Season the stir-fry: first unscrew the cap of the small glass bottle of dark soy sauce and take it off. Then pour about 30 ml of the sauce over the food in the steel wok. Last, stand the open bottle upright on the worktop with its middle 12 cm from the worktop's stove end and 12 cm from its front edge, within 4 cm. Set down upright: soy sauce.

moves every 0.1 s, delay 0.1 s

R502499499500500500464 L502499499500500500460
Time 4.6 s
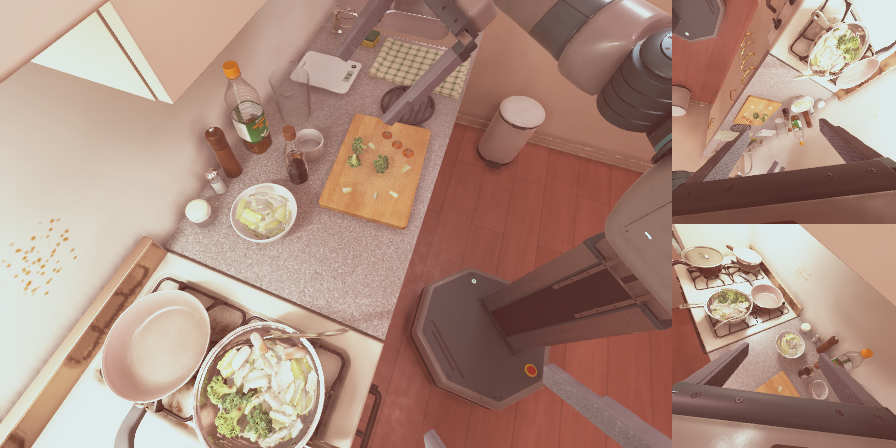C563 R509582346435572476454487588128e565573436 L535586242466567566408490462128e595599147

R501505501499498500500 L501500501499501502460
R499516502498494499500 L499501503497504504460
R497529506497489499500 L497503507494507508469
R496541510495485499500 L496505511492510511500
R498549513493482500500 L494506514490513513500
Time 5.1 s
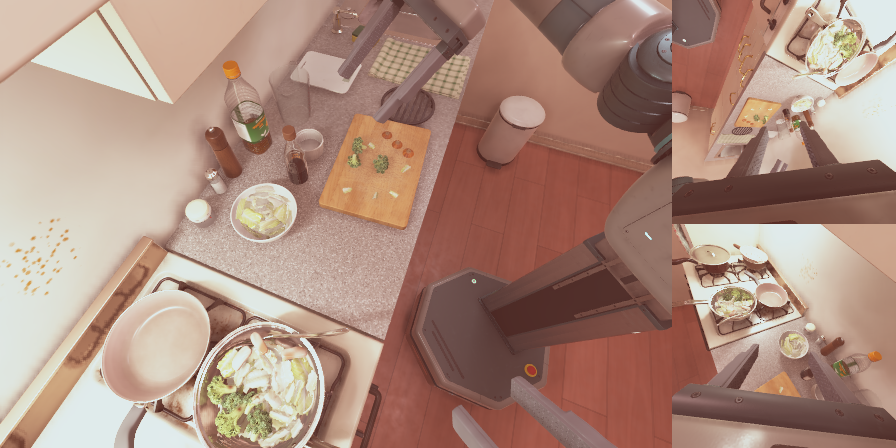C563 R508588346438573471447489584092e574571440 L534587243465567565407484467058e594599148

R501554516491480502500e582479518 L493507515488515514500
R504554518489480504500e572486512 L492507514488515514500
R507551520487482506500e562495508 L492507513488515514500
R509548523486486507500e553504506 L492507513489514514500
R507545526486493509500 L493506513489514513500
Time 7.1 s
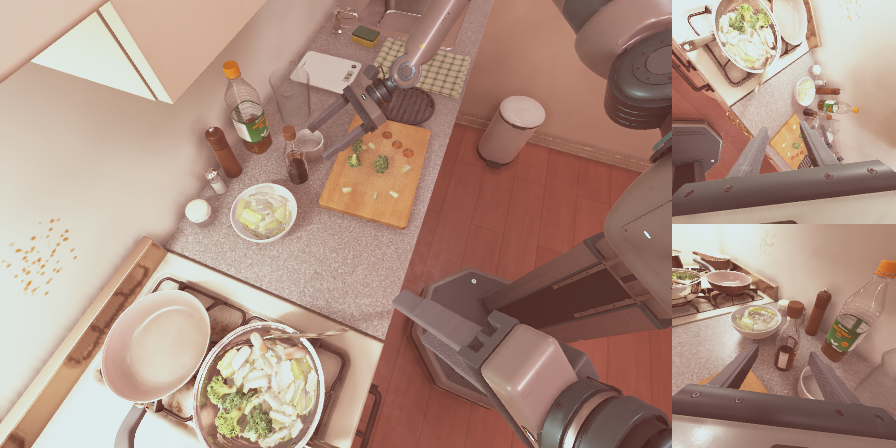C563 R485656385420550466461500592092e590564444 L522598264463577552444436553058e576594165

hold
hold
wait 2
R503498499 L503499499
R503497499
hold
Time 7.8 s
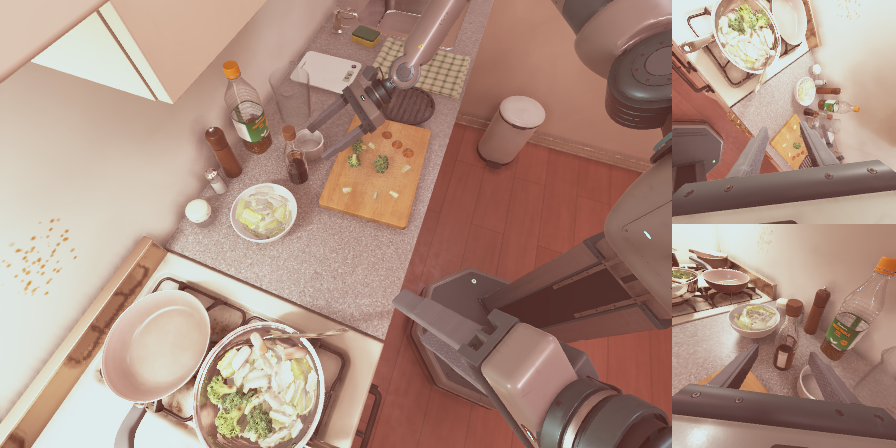C563 R485656385420550467462500593092e589564444 L522598264463577552444437553058e576594165

hold
hold
hold
R494504498500500501492 L502499500498503502500
R486510495 L502499500497506504500
R476518492 L502499500495510507500
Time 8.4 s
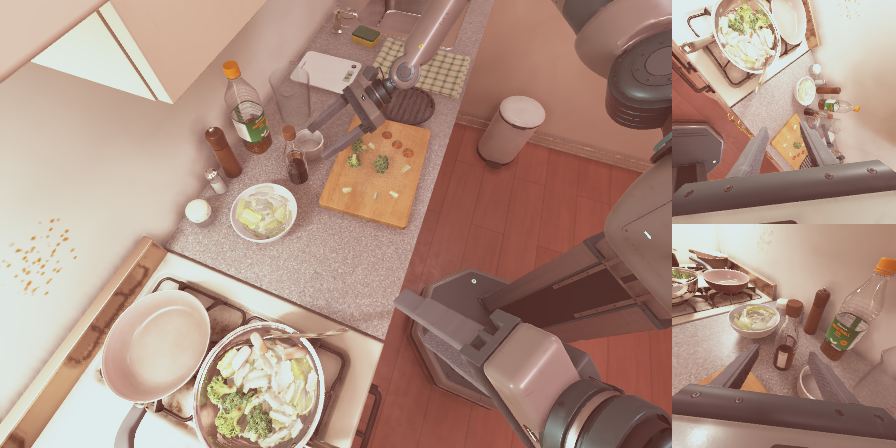C563 R484657385420550467462500593084e589564444 L523598264463577552445437555058e576594165

R469523489 L501499499494512508500
R464526487 L501499499494513509500
R463526486 L502499499494513509500
R466522486 L502499499493513509500
R472519487 L502499499493513509500
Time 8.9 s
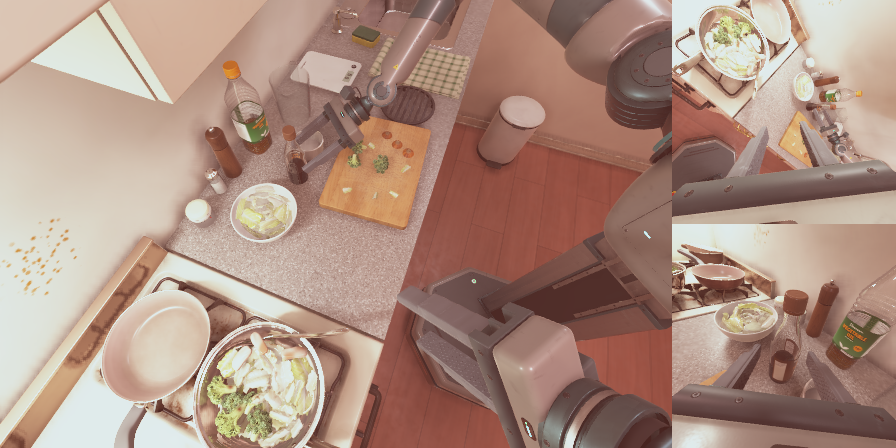C563 R470666381420550467462500592084e577574441 L523598264463577552463436567058e576594164

R478514489 L502498499493514509500
R484510492 L502498499493514509500
R490505495 L502498499494514510500
R496502498500500500460 L502499500494513509500
R500499499500500500460 L502499500494512509500
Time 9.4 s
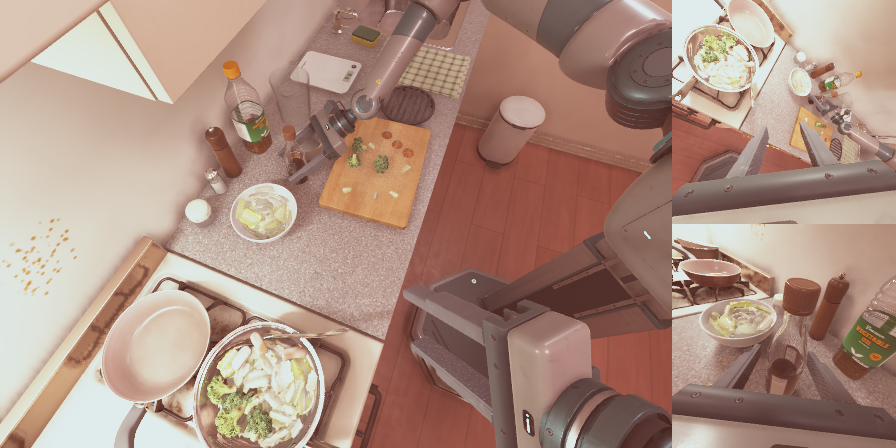C563 R462672377420550467462500592083e569582438 L523597264463577552485440578058e576592164

R502498499500500500460 L502499500495510507500
R502498499500500500490 L502499500496507505500
R502498499500500500490
R501498500500500500490
hold
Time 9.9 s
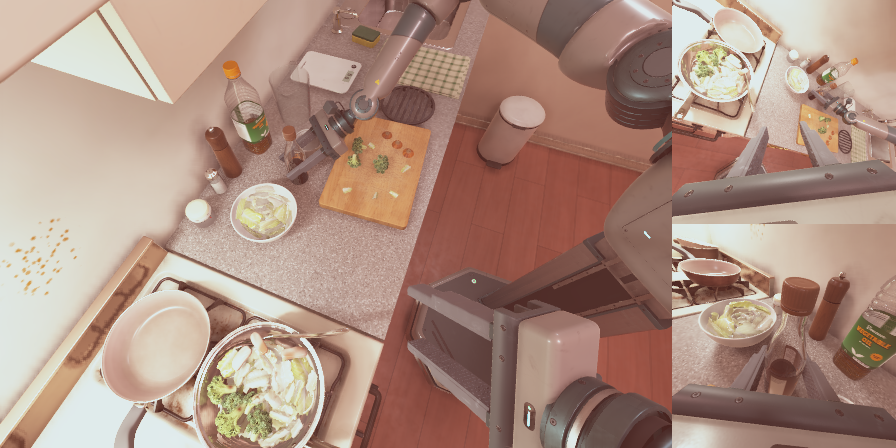C563 R462672377420550467462500592056e569583437 L523597264462577552498444583058e576592164

L502499499
hold
hold
hold
R502488497 L500501503498502502497
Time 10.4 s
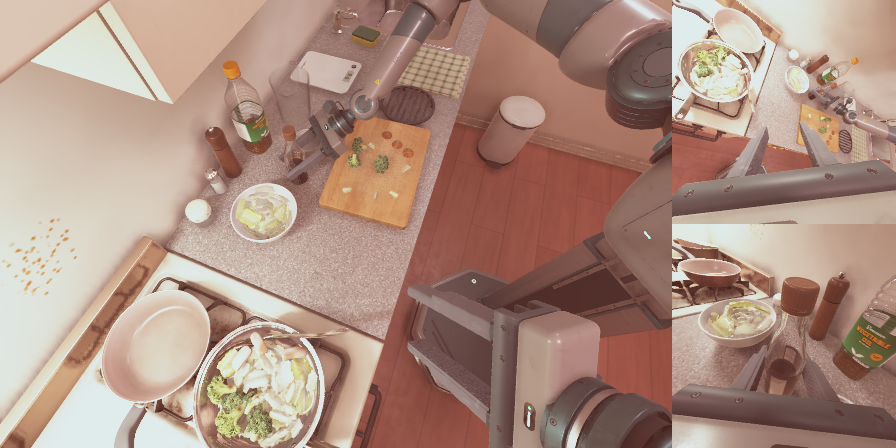C563 R462672377420550467462500592056e569582437 L523597264463577552498444583058e576592164

R503476494 L498503506496505503497
R505460489501499501500 L495507512493508505500
R510450484502498502500 L492508515492510507500
R517447473504495503500 L490510518490512509500
R524449463506492504500 L489511520488514509500
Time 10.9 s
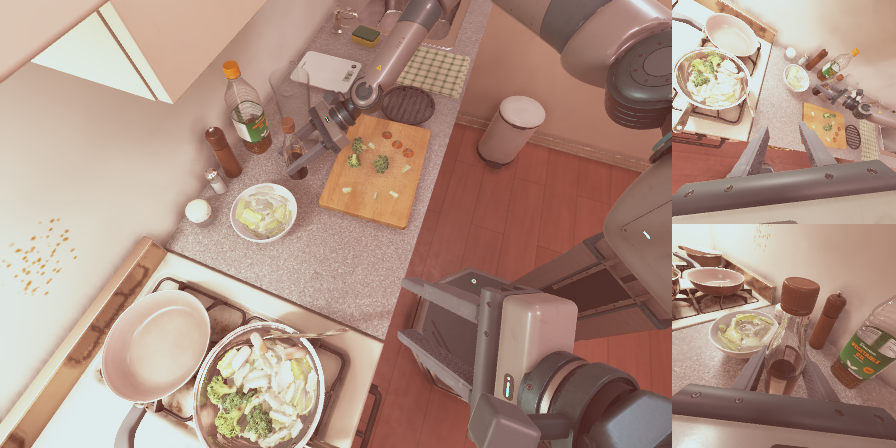C563 R463660374420550467461498592056e572579439 L520600268463578549509450586055e574591167

R528458451508489506500 L489512520487515510500
R529468444510487507500 L488513521487515509500
R528478438510486508500 L488513521487515509500
R527486434511486508500 L487513522487515509500
R524493432511485509500 L488512522487515509500
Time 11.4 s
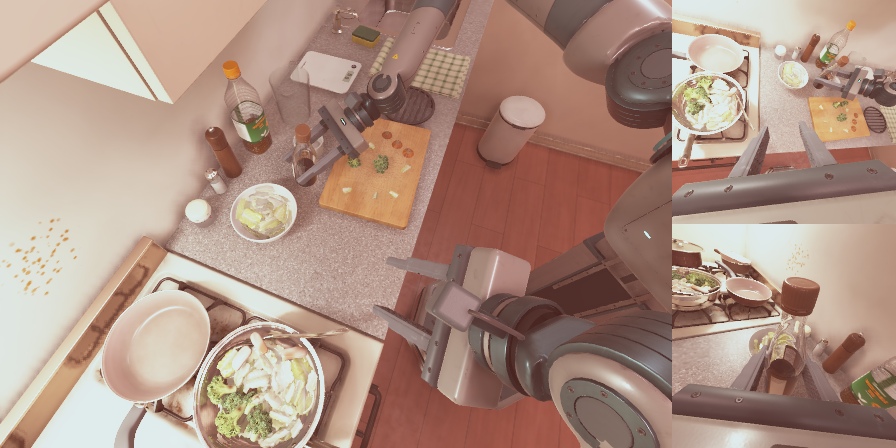C563 R474646351421547460447482583056e572576439 L515606277462582543535470589055e567587177

R522500431511486509500 L488512522487515509500
R518506431510486509500 L489512521487515508500
R516510431510486509500e462543473 L488513521487516508500
R512514433510487509500e460542469 L489512520488515507500
R510515435509487508500 L489511519488514507500
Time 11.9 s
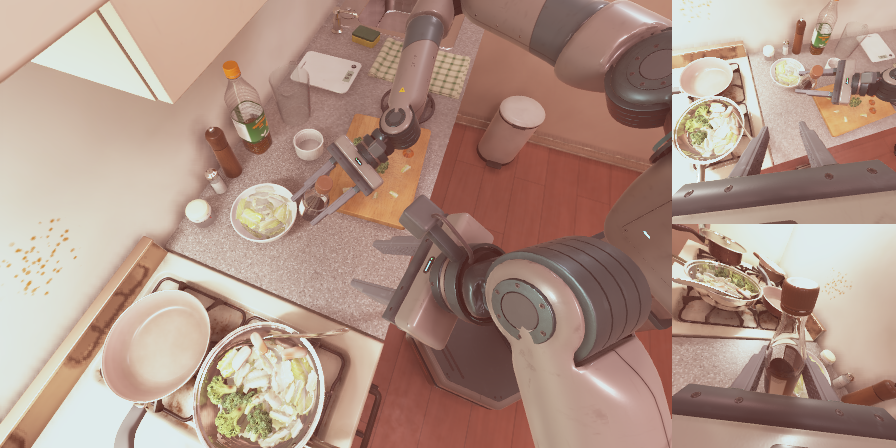C563 R480649327424545453437465569056e562588434 L510611286461585537554489583055e562584185

R508516441508489507500 L491509517490513506500
R507515449507490506500 L492508515491511505500
R506512460506493506500 L495506512493509504500
R505508470504494504500 L496504509495507503500e495500513
R504504481 L499502506497504502500e496501511
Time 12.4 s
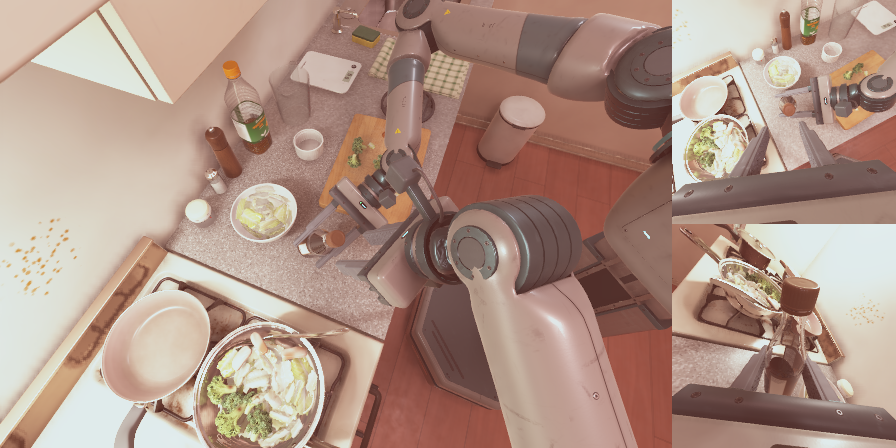C563 R481655305427543448432452555056e549602421 L506615292461586532567504574055e559581193

R503501490501498501500 Le498504506
hold
hold
hold
L498506502500500500497
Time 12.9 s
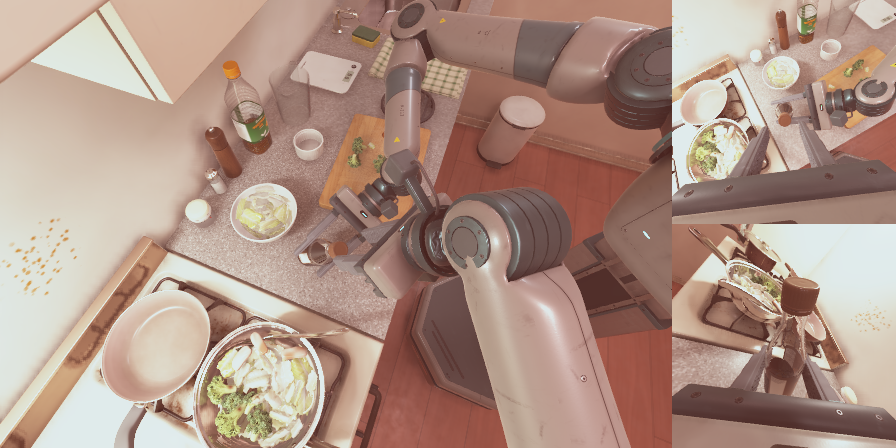C563 R482656302427543446431451553056e546605418 L505615293460586531569506572055e558582195

L495514505
L491523508
R501498500501500501500 L489527511499500500500
L488528510
L490526510
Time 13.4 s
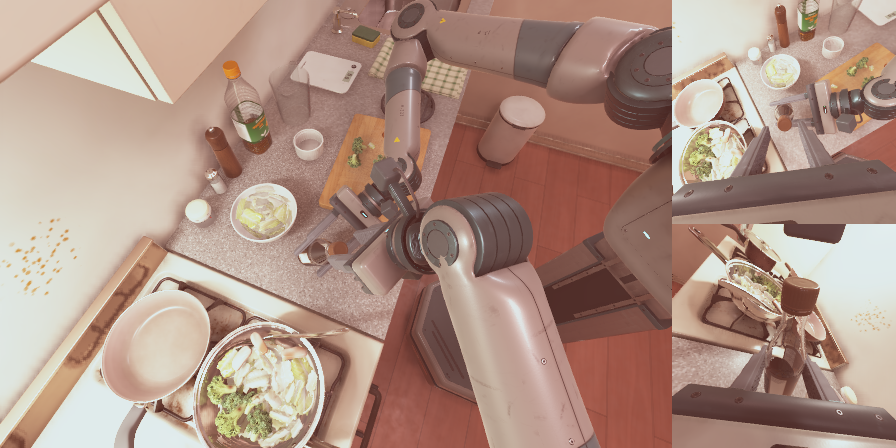C563 R482656302427543447431450553056e546605418 L502623296461587530569506572052e558585198

L492520507
R502498499500500500500 L495515505
L497509503
hold
hold
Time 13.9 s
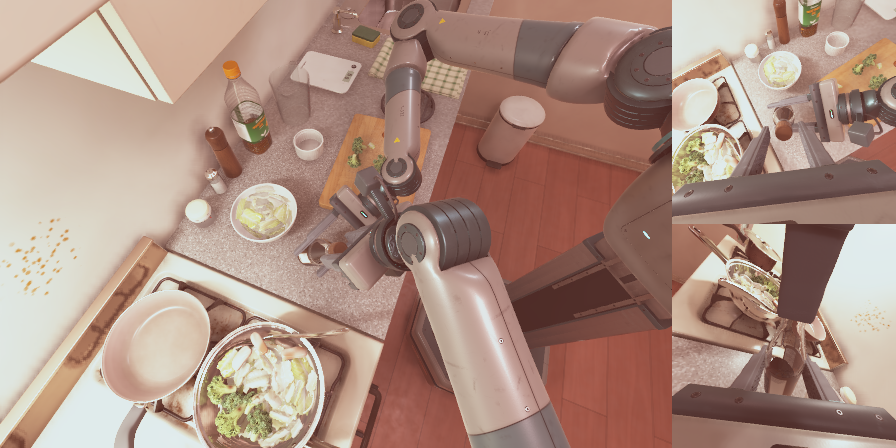C563 R482656302427543447432450553056e546606418 L499630299461587530569506572052e557589202

hold
L502498499500500500460
L502498499500500500460
L502498499500500500469
hold
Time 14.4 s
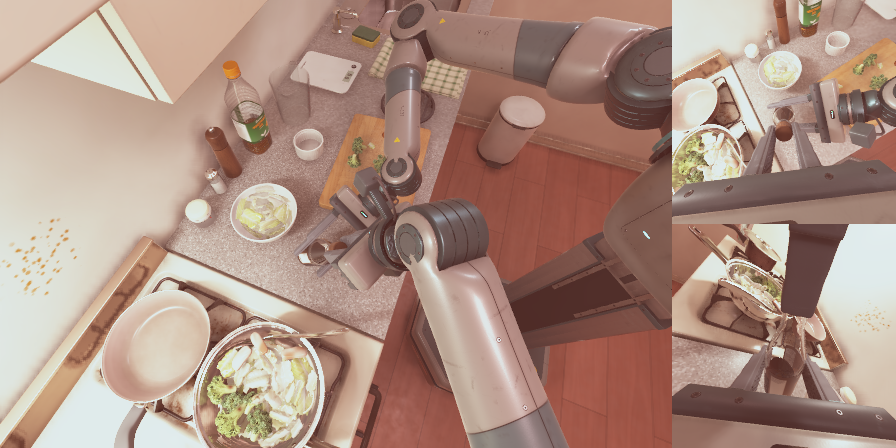C563 R482656302427543447432450553056e546606418 L498630299461587530569506572030e557590202

L502499499501498500500
L502498499505490497500
L502498499510478493500
L502497499517462487500e501519507
L502498499523449483500
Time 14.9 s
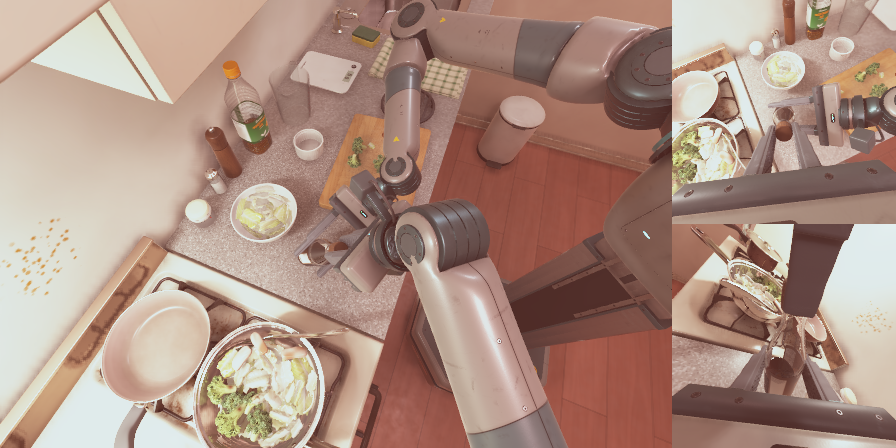C563 R482656302428544446431450552056e546605418 L498630299461587530560499580030e557590202

L502498499527440480500
L502498499529437479500
L503497499529436478500e503531515
L503497499529436478500
L503497499529436478500
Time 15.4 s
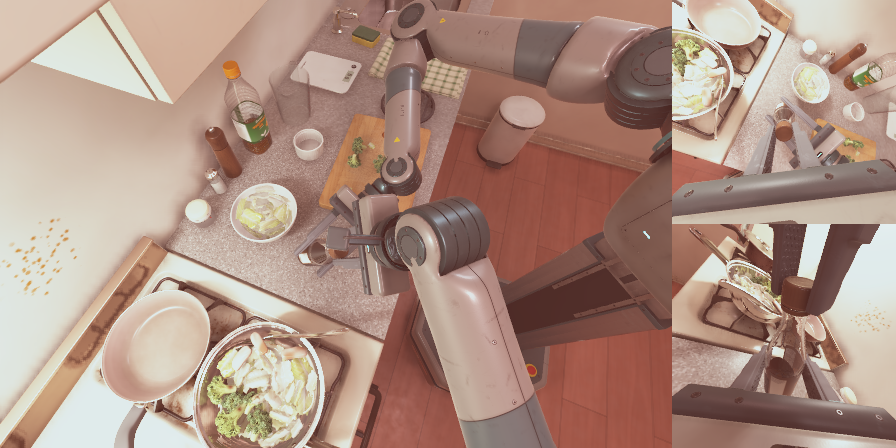C563 R482656302427543446431450553056e546605418 L498630299461587530479460589030e558601206

L503497499529436479500e505532521
L503497499529436479500
L503497499529436479500
L503497499529437478500e507530528
L502496499529437478500
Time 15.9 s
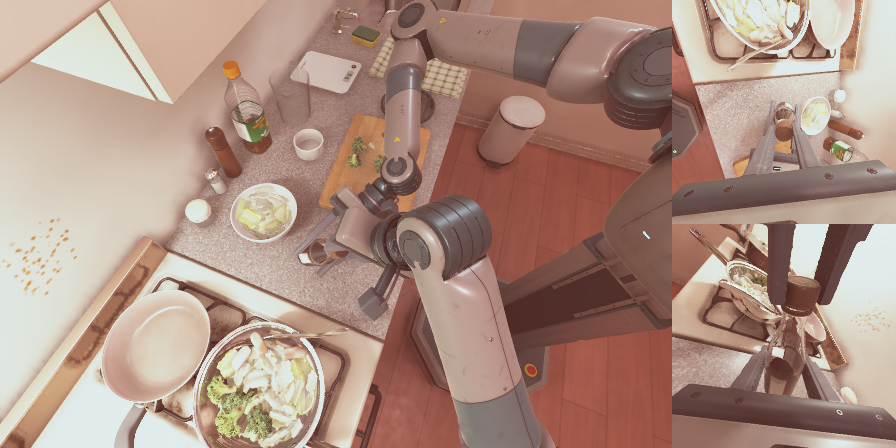C563 R482656302428543446431451553056e546605418 L499630299460587530413454517030e560614214

L503496499529438479500
L503496499528440480500e505517521
L503497499527441480500e503508510
L503496499527442480500e500501504
L502496499527442480500e499497500
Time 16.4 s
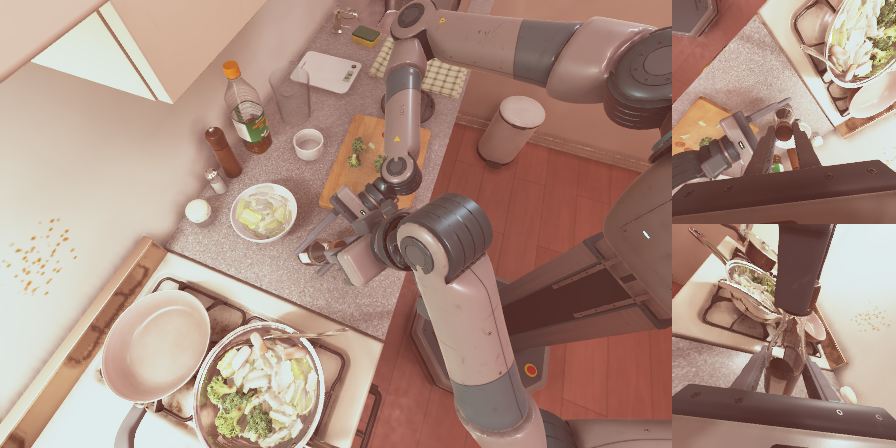C563 R482656302427544447431451553056e546605418 L499630299461587530427490432030e563623223

L502496499527442480500e499498502
L503496499526442480500e499498501
L503496499526442481500e500500503
L503496499526442481500e499498501
L502496499527442481500e500500501
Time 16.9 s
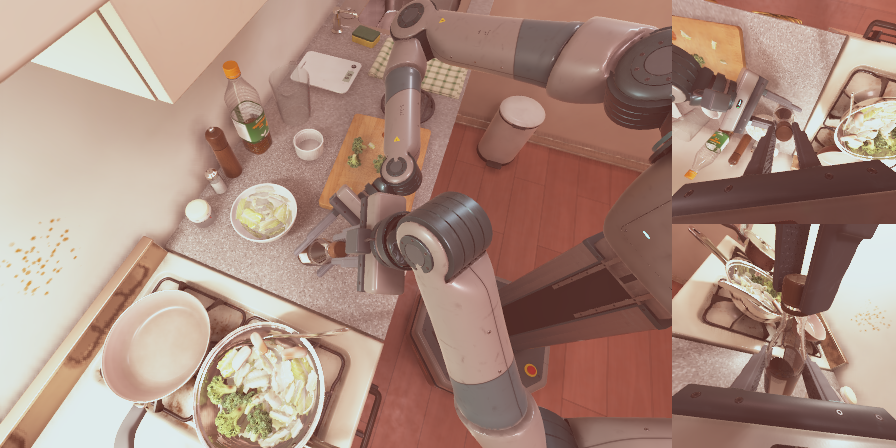C563 R482656302427544447431450553056e546605418 L499630299461587530501533406030e563623224

L502496498527442481500e499498500
L502496498527442481500e499497498
L502496498526444481500e499498501
L502497498520457485500e499499501
L503498499512474491500
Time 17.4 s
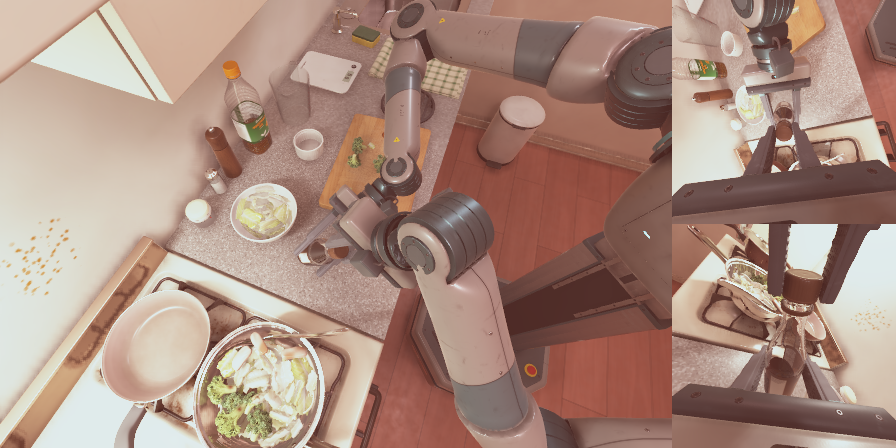C563 R482656302427544447431450553056e546605418 L499629299461587530574549454030e563623224

hold
L502499500
hold
hold
L506489496e496489491
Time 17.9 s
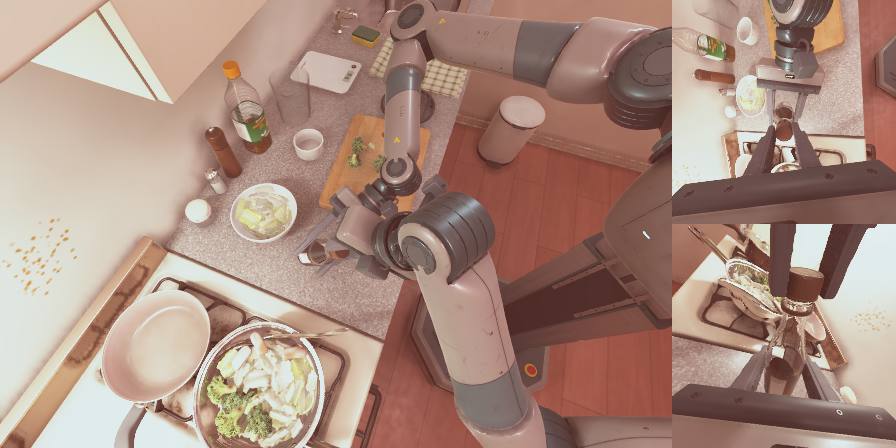C563 R482656302427543447432450553056e546606418 L499629299461587530582548469030e563624224

L512482491499500499500e493479481
L525483480496500496500e491468466
L536496469493500490500e492463456
R498496499 L543516463490501485500e495462451
R493494498 L542535462488500482500e498465453
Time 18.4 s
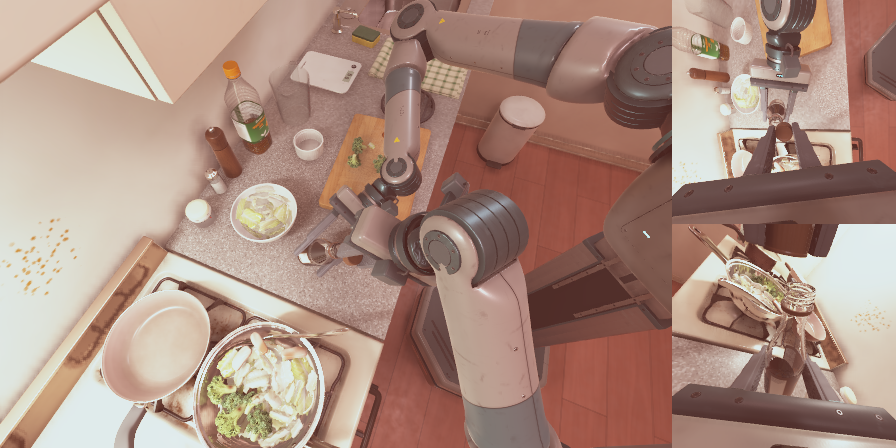C563 R482656302427543447431450553056e546605418 L506625293465590526584543467030e561616215

R488492497501500501500 L534551469488500482500e500469462
R485492497 L524561477488500483500e499474475
R483491497501500502500 L513567486490500485500e499489492
R482491497501501502500 L506569492491500487500
R481490497 L502569496492500489500
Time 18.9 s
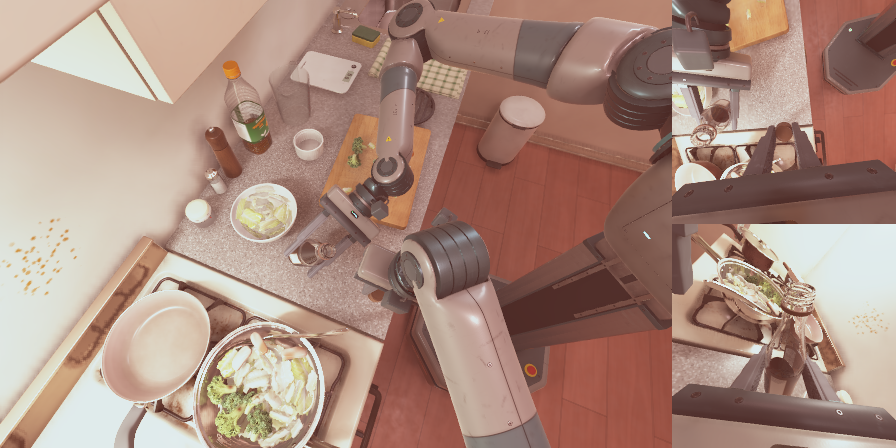C563 R476654301427543447432449552056e544605417 L516647282486599510591517462030e560604201

R481489496501501502500 L501569498493500490500
R481489495502500502500 L501566498494500492500
R482490495 L501562499495500494500
R482490495 L501554499
R482490496502500502500 L501546500498500499500
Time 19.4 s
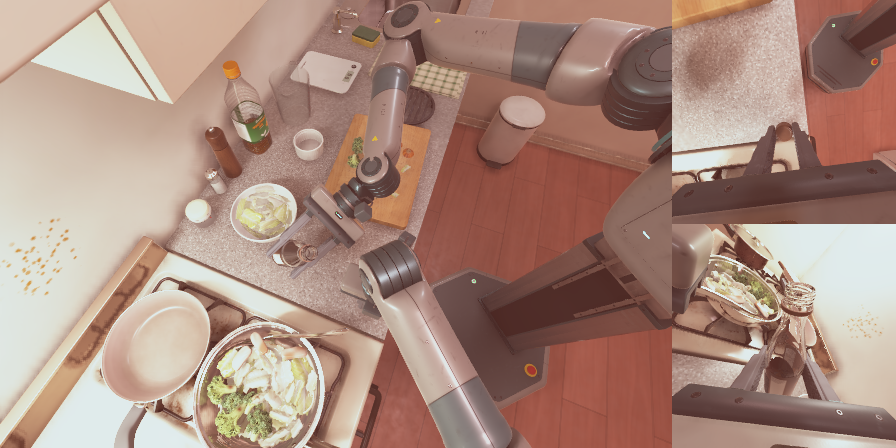C563 R468651299426543448433446552056e541604414 L516674282499600501592501462030e561613208

R481489495 L502535500
R481490494503500503500 L502525500
R481491493503501503500 L502514499
R482491493504501503500 L501506499500500500526
R482491493504501503500
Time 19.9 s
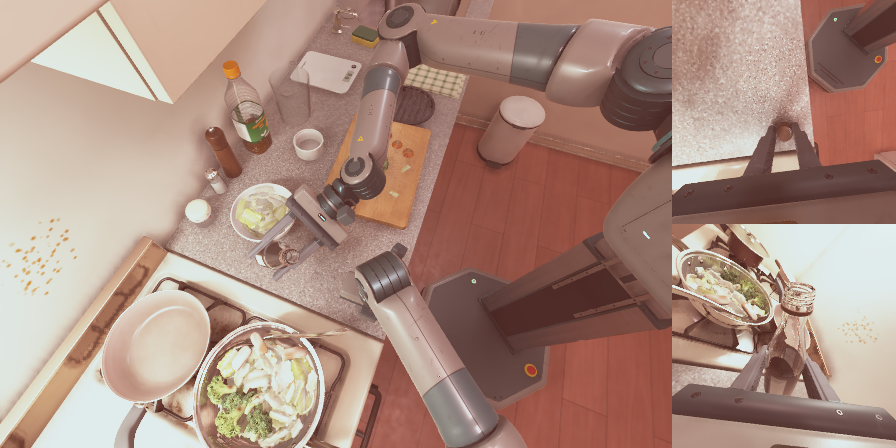C563 R459648298424542450435443550056e537603411 L516687282500600500592500461030e563620211

R482491493504500504500
R483492492504500504500 L502499500
R482492491505501505500 L503497500
R478492487508501507500 L506489501
R473491482512502509500 L510479501500500501500
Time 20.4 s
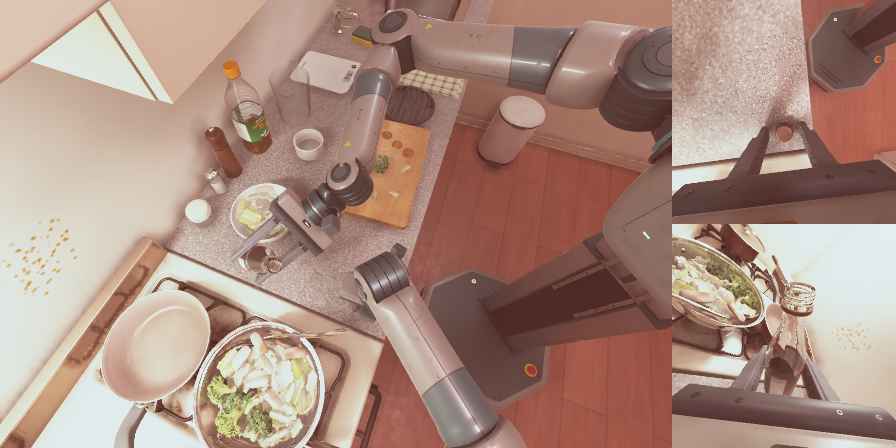C563 R451645295422541453438437547056e533603406 L516687282500600499592500461056e563620211

R471492477516502512500 L515466496501500503500
R472493474518503513500 L519457489501500506500
R475495472519503515500 L521452476501500511500
R477495472520504515500 L520451465502500515500
R479496472520503515500e477500449 L516452456502500518500
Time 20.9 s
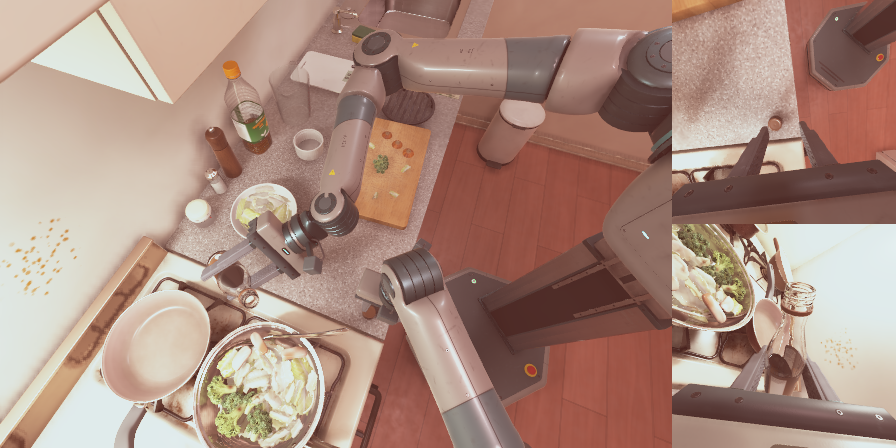C563 R439644286414537464451419532056e524604392 L522673278492600501592508462056e563616203

R480496472520503515500e477492448 L512454451502500519500
R481496473519503515500e478486449 L508456448502500518500
R483496476518503513500e480484450 L505458448501500517500
R485496479515502511500e483482455 L502461451501500516500
R488495483512502509500e486481460 L501465455501500514500
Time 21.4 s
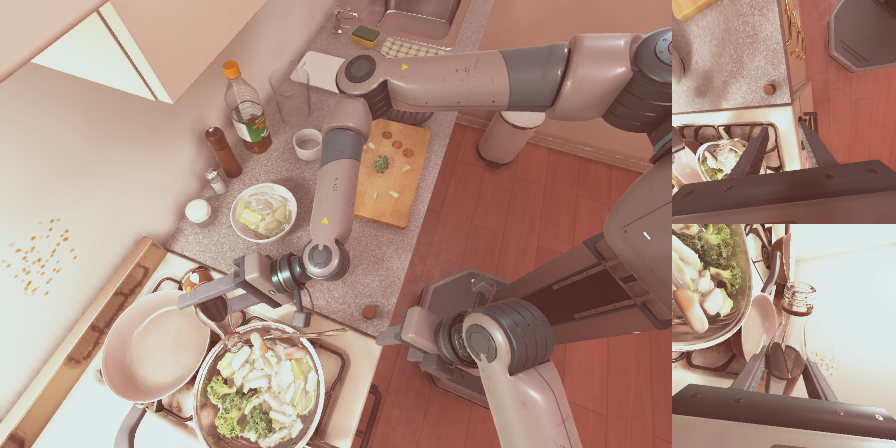C563 R431643275407527477470405510056e515602372 L525655258467594504587532462056e571610179

R492496488509501507500e490484470 L500471463501500512500
R496496492506501505500e493488477 L500477470501500509500
R498497496 L501485481500500506500
hold
R501499500501500500500
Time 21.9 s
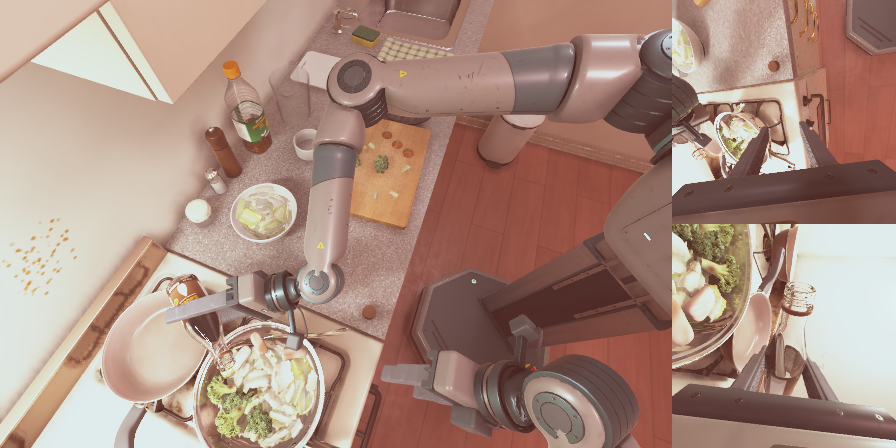C563 R427642271404522481478403501056e511596361 L524645245454588505581545463056e580605164

hold
hold
hold
hold
hold
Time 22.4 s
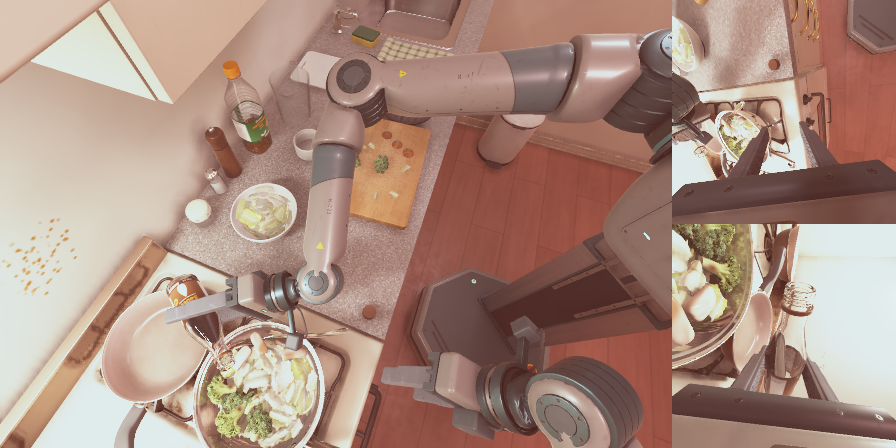C563 R427642271404522481477403500056e511596361 L524645245453588505581545463056e580605163

hold
hold
hold
hold
hold
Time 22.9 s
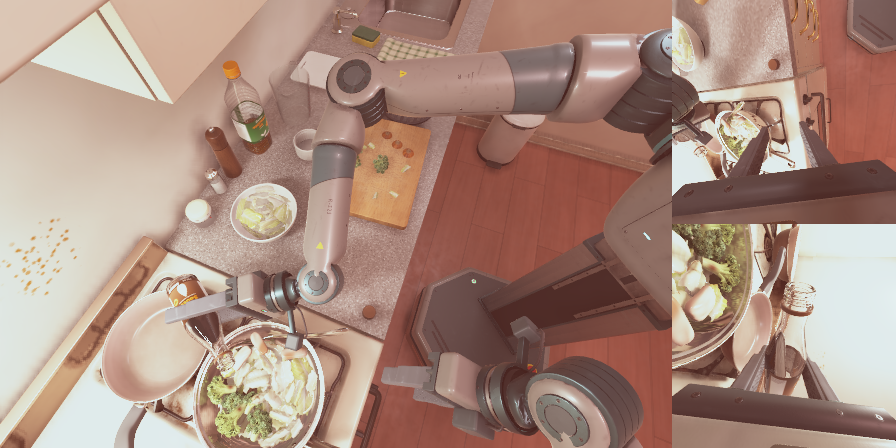C563 R427642271404522481477403500056e511596361 L524645245453588505581545463056e580605163

hold
R501496500502500502500e498496493
R501495500505500504500e497493490
R501493500507500506500e497492489
R501492501508500507500e497491489
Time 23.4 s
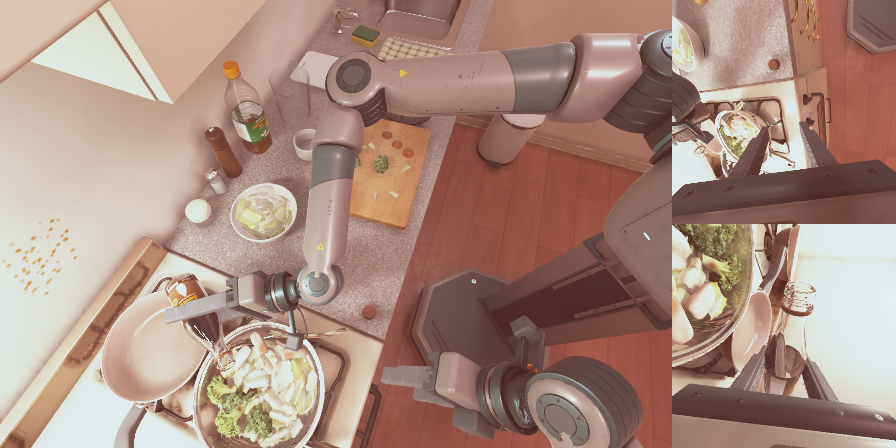C563 R427642271404520481480402497056e510595360 L524645245453588505581545463056e580605163

R501491501508500507500e497492488
R501490500507500506500
R501490500506500505500
hold
R502495500502500502500
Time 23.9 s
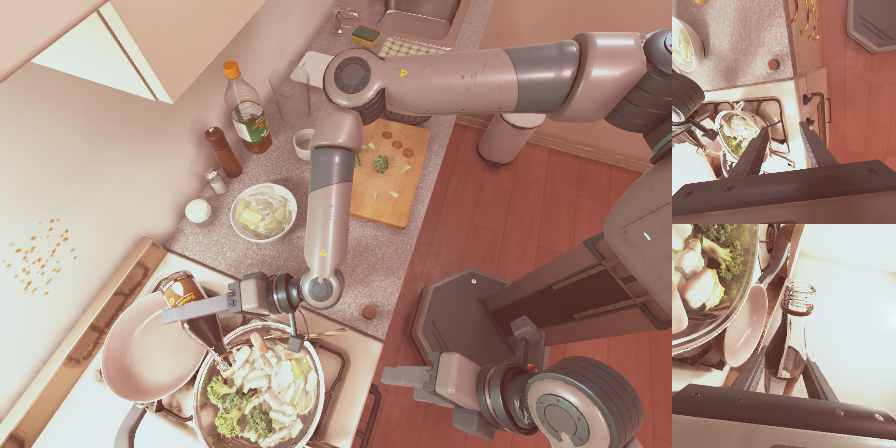C563 R427639272402514483488402487056e509591357 L524645245453588505581545463056e580605163

R502496500
R502496500501500501500
hold
R502497500501500501500
hold
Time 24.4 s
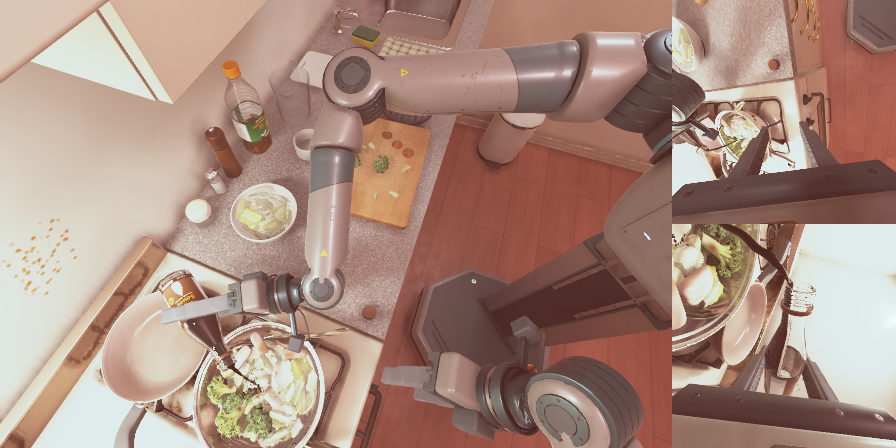C563 R427638272402513483489402486056e509591357 L524645245453588505581545463056e580605163

hold
R501497500
hold
hold
R502497500501500501500
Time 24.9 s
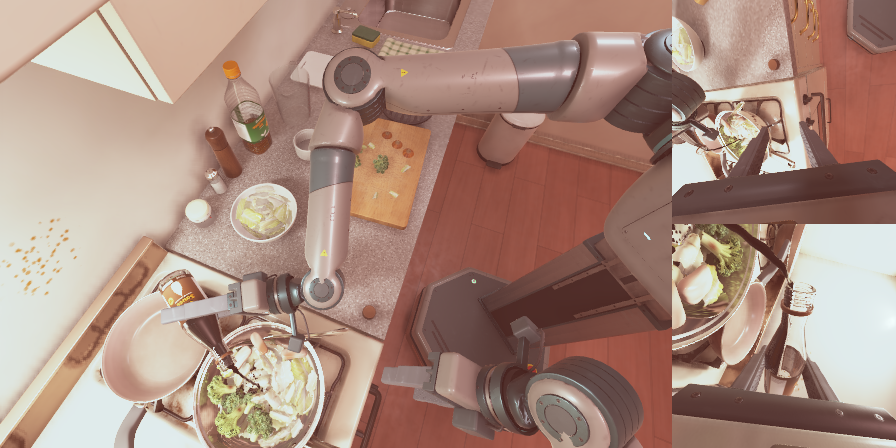C563 R427638272402513483490402485056e509591357 L524645245453588505581545463056e580605163

hold
hold
R502498499500500500500
R502503499497500497500
R502508499492500494500
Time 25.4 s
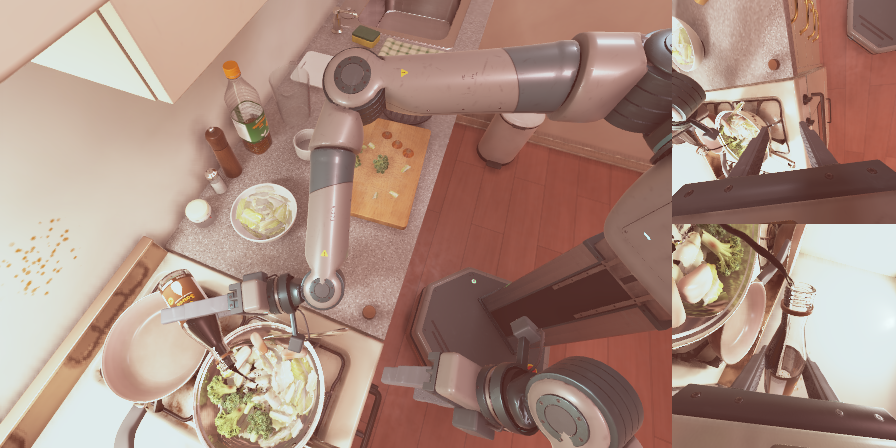C563 R427638272402512483490402485056e509591357 L524645245453588505581545463056e580605163

R502511499488500490500
R505510499484500487500
R513501502482498486500
R522490505481496486500
R530484509480494487500
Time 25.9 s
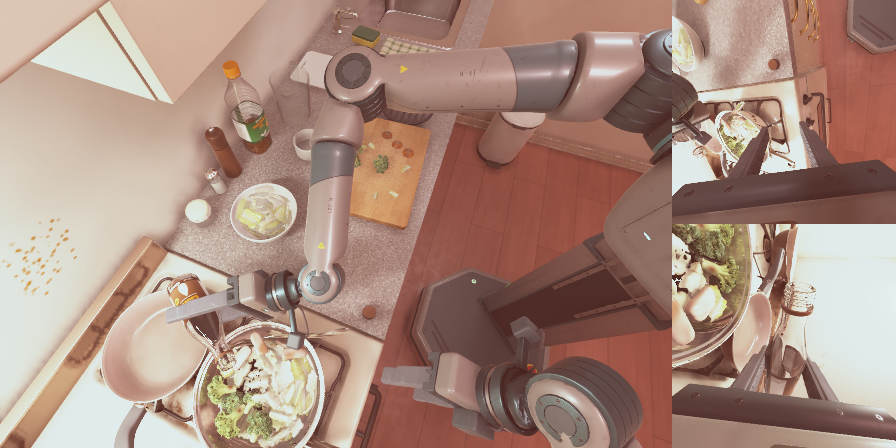C563 R428642271405523479476403503056e510592360 L524645245453588505581545463056e580605163

R534484511480494487500
R538490512480494487500
R539495513481494486500
R541500514481495485500
R542502515481495485500
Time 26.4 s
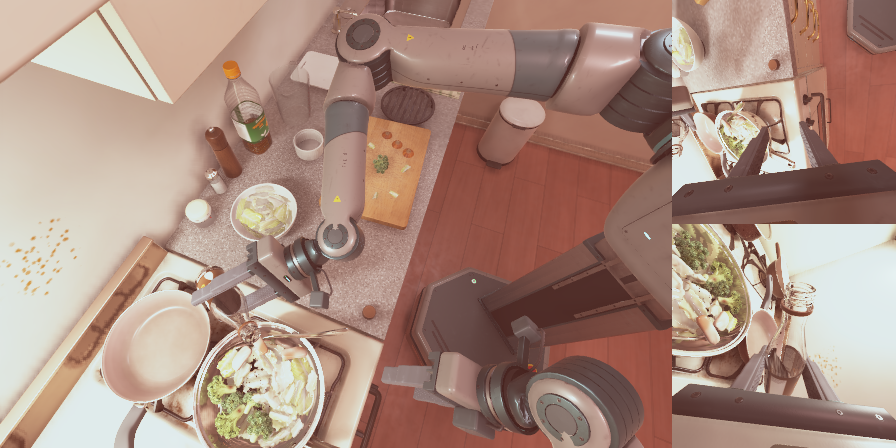C563 R442638276412533464457414527056e515590378 L524645245453588505581545463056e580605163

R544505515481496484500
R545508515482496484500
R546511516483496483500
R546512516483496483500
R546514516484497482500
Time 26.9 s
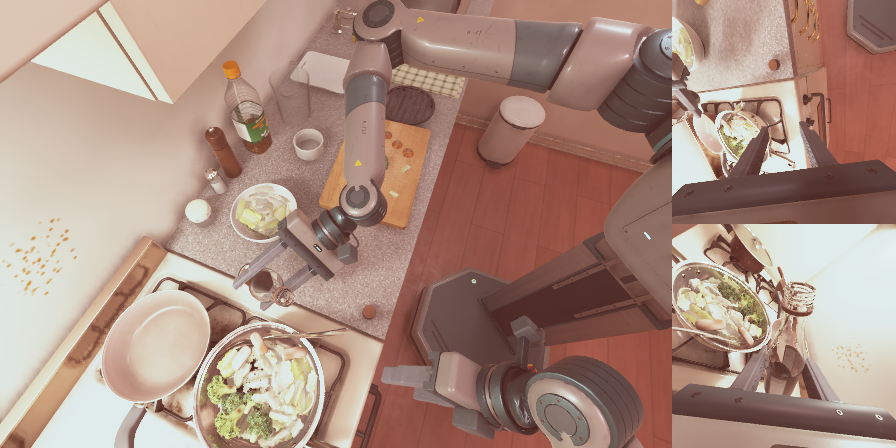C563 R459641282423540450438435544056e523592395 L524645245453588505581545463056e580605163

R546515516484497482500
R546516516485497481500
R546517516485497481500
R545518516486498480500
R544519515487498480500
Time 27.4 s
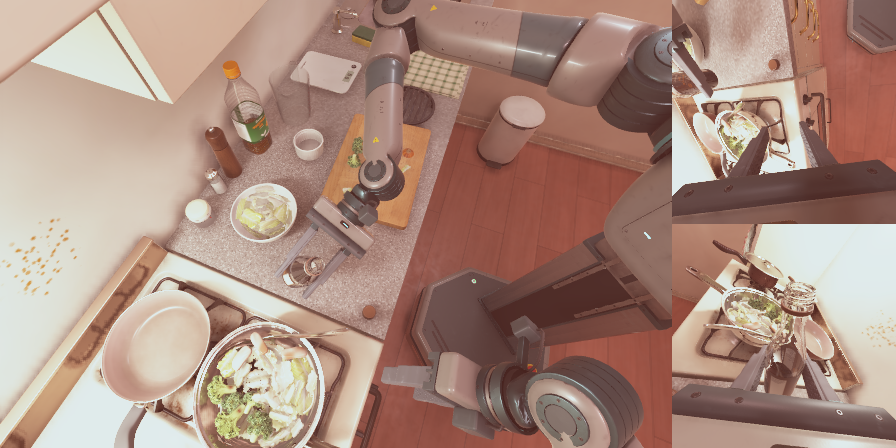C563 R477648288436545438423464553056e534594409 L524645245453588505581545463056e580605163

R543521515488498479500
R544525515488498479500
R543530516491498483500
R542535516493499488500
R536536514497499493500
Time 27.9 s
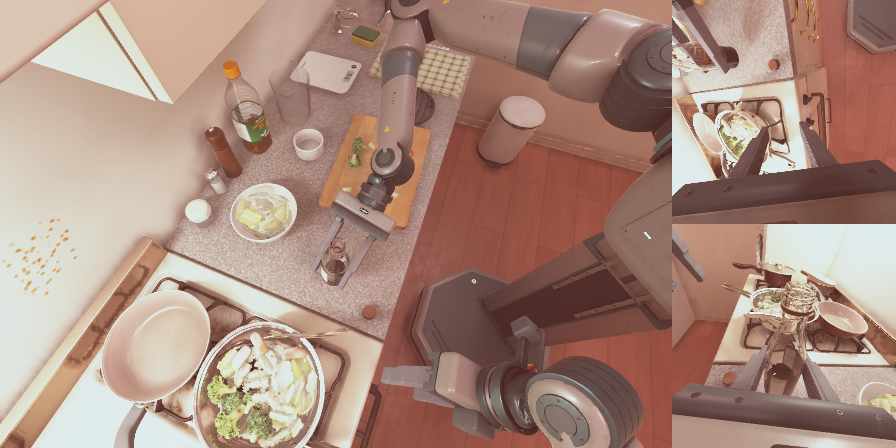C563 R494658294451549428416495554056e544595420 L524645245453588505581545463056e580605163

R528535511
R518528507
R512522504
R507513502
hold
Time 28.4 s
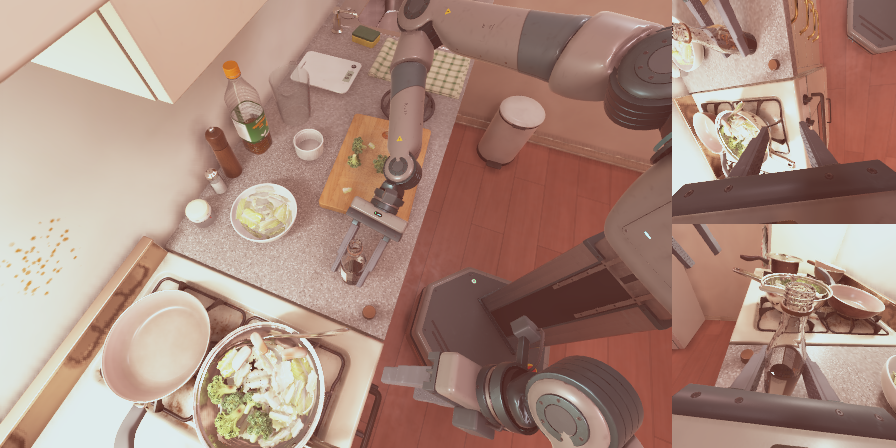C563 R503671298453550427416500554056e550601423 L524645245453588505581545463056e580605163

hold
hold
hold
hold
hold
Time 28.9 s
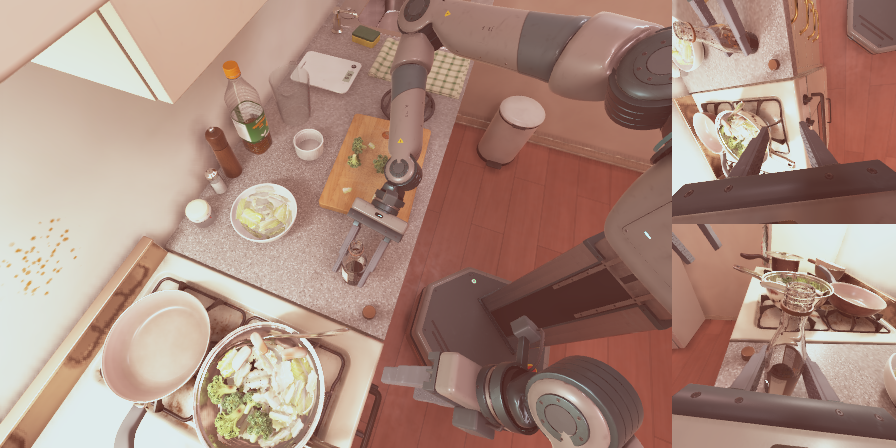C563 R503672298453550427416500554056e550602423 L524645245453588505581545463056e580605163

hold
hold
hold
R501499499500500500540
R501499499500500500540
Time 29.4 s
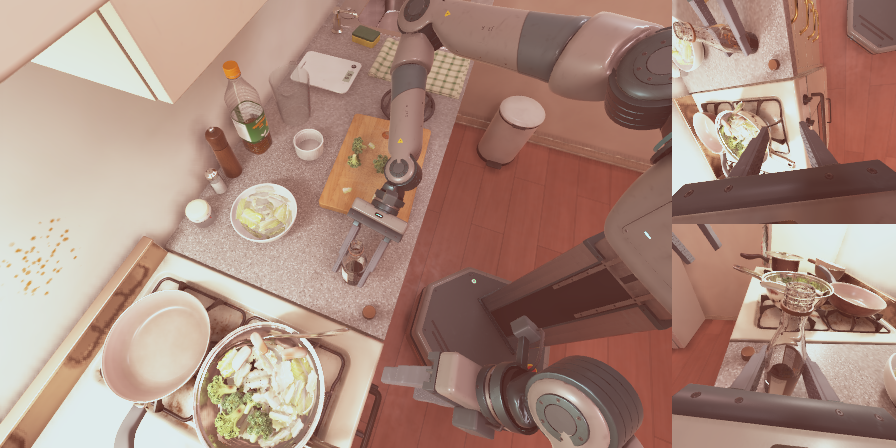C563 R503672298453550427416500554056e550602423 L524645245453588505581545463056e580605163

R501499499500500500535
hold
R502499500
R504495506
R508490513
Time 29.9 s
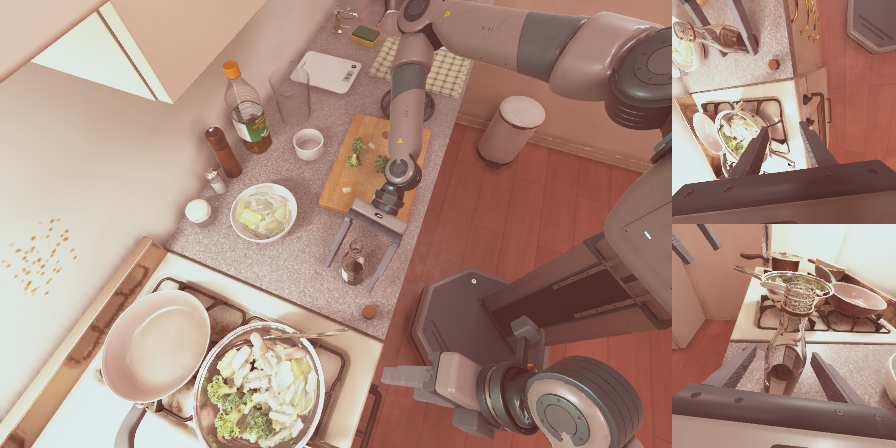C563 R503672298453550427416500554100e550602423 L524645245453588505581545463056e580605163

R513483523
R517478531
R520473535
R521471537
R521471533
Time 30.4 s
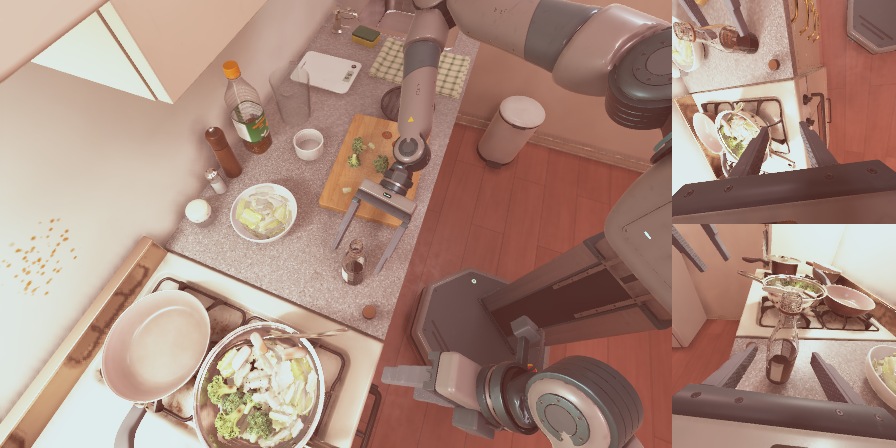C563 R509665309453550427416500554100e557594430 L524645245453588505581545463056e580605163

R520474529
R519477521
R516482515
R512488509
R507493504
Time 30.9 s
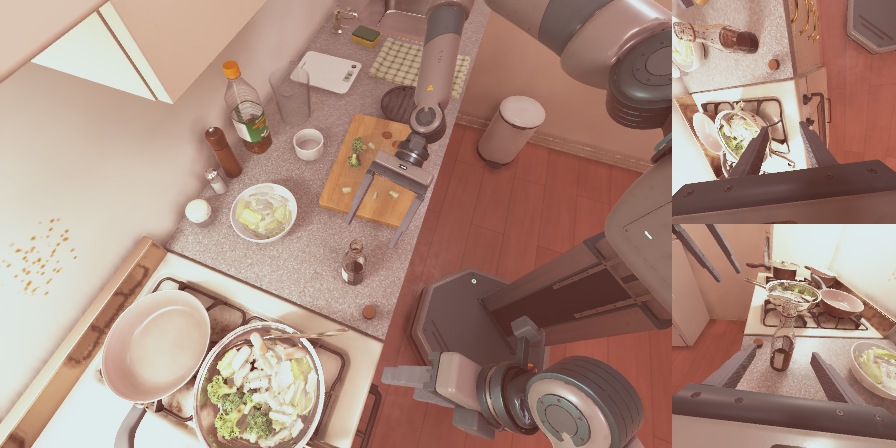C563 R516655319453550427416500554100e570581438 L524645245453588505581545463056e580605163

hold
hold
hold
hold
hold
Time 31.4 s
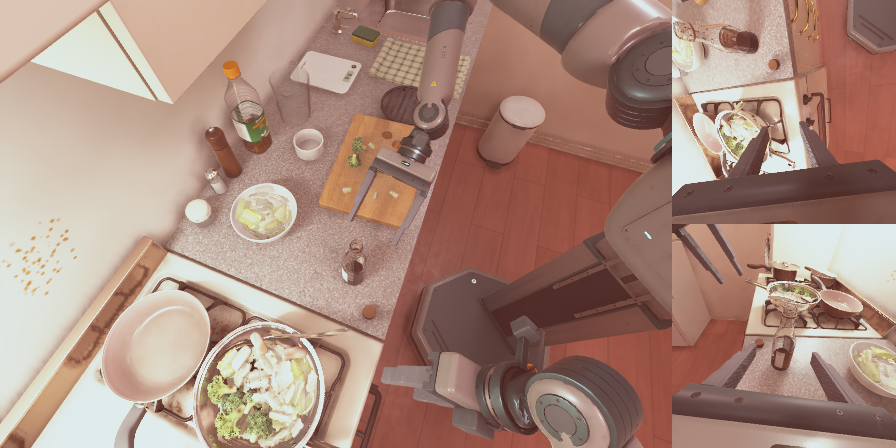C563 R517655319453550427416500554100e571579439 L524645245453588505581545463056e580605163

hold
hold
hold
hold
hold
